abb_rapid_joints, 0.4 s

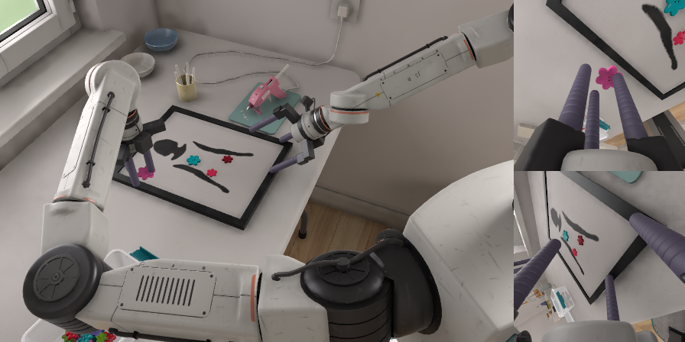R joints 105 23 56 105 42 25 85, 637 102 50, 43 59 -68, 50 -79 -37, 115. L joints 68 64 120 92 -55 -126 73, 614 436 104, -1 -1 -100, 8 -100 0, 40. Torso joints 620. Camera -126 440 864, 63 -25 -74, -37 -93 0
T_ROB_R: MoveAbsJ [104.8,23.5,56.0,105.2,42.3,25.1,85.2], vmax, fine, tool0;
T_ROB_R: g_MoveTo 115.5;
T_ROB_L: MoveAbsJ [68.1,64.3,120.3,91.6,-54.6,-125.6,73.0], vmax, fine, tool0;
T_ROB_L: g_MoveTo 40.1;
Set_torso [619.9];

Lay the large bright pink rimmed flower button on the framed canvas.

T_ROB_R: MoveAbsJ [104.3,23.4,56.1,105.1,41.6,25.3,85.4], vmax, fine, tool0;
T_ROB_R: g_MoveTo 116.0;
T_ROB_L: MoveAbsJ [72.1,48.3,119.7,72.8,-61.8,-126.4,69.1], vmax, fine, tool0;
T_ROB_L: g_MoveTo 32.7;
Set_torso [618.8];
